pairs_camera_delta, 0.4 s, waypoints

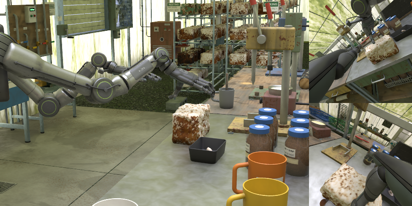R 170 -20 2044, 18 90 39, 96 -8 -26, 114, tips 18 -41 127, 25 152 128, 5 153 128, -15 153 124, -36 148 100. L -83 -50 2202, 39 89 23, -92 35 20, 35, tips 66 -124 89, 32 -170 116, 5 -182 121, -21 -172 116, -47 -146 101. Camera 631, -2 -97 -23

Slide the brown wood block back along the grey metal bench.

R: position x=+1 y=+55 z=+13 rotation rx=+0.4 ry=-0.4 rz=-0.3 thumb thumb_x=+0 thumb_y=+15 thumb_z=+12 index index_x=+0 index_y=-16 index_z=+13 middle middle_x=+0 middle_y=-17 middle_z=+14 ring ring_x=+0 ring_y=-16 ring_z=+13 little little_x=+3 little_y=-11 little_z=+12 | L: position x=+0 y=+0 z=+0 grip=+1 thumb thumb_x=+1 thumb_y=+0 thumb_z=+0 index index_x=+0 index_y=+0 index_z=+0 middle middle_x=+0 middle_y=+0 middle_z=+0 ring ring_x=+0 ring_y=+0 ring_z=+0 little little_x=+0 little_y=+0 little_z=+0
